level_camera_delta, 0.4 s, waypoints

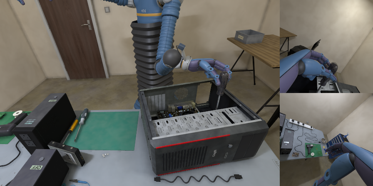R -557 -29 949, 0 100 0, -76 0 -65, 116, tips 15 -27 139, 23 111 142, 6 111 142, -11 112 137. L 285 298 498, 31 29 -91, -95 8 -30, 29, tips 15 -18 145, 24 -63 142, 6 -62 141, -10 -36 58. Camera 598, -5 55 83, 100 9 0

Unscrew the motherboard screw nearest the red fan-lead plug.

R501500499 L502512502499566501485t502480500i498511496m500510496r500500500
